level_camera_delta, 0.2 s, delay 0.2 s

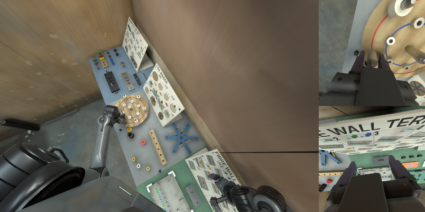R 314 742 -161, 0 100 0, 52 0 -86, 94. L -298 887 242, 0 100 0, 77 0 64, 42. Base. Head 29 68. Camera 968, 0 93 38, 100 0 0

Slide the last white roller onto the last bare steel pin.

R500500500 L501500501500500500500 E499500
